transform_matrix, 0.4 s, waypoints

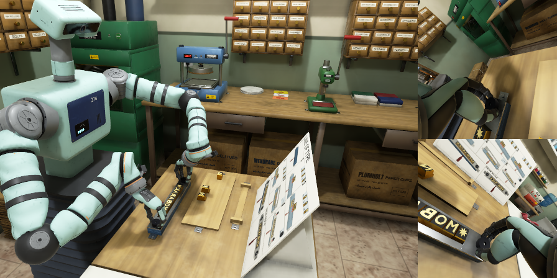R 373 -134 37, 1 1 -100, 95 -30 0, 20, tips 14 25 104, 20 58 106, 6 58 105. L 379 123 37, 0 0 -100, 85 -52 0, 21, tips 13 -26 104, 20 -60 105, 5 -58 105. Base. Camera 705 -784 631, -23 89 -40, 97 25 1
right matrix: 0.297 0.955 0.006 0.373 0.955 -0.297 0.011 -0.134 0.012 0.003 -1.000 0.037; gripper: 0.020; thumb: 0.014 0.025 0.104; index: 0.020 0.058 0.106; middle: 0.006 0.058 0.105
left matrix: 0.519 0.855 -0.003 0.379 0.855 -0.519 0.002 0.123 0.000 -0.004 -1.000 0.037; gripper: 0.021; thumb: 0.013 -0.026 0.104; index: 0.020 -0.060 0.105; middle: 0.005 -0.058 0.105
base: 0.000 0.000 0.000

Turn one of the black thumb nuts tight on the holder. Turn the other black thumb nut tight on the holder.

right matrix: 0.100 0.995 0.001 0.371 0.995 -0.100 0.004 -0.134 0.004 0.000 -1.000 0.038; gripper: 0.025; thumb: 0.014 0.023 0.104; index: 0.021 0.060 0.106; middle: 0.006 0.061 0.105
left matrix: 0.333 0.943 0.000 0.380 0.943 -0.333 0.000 0.124 0.000 0.000 -1.000 0.038; gripper: 0.025; thumb: 0.013 -0.023 0.104; index: 0.020 -0.061 0.105; middle: 0.005 -0.061 0.106
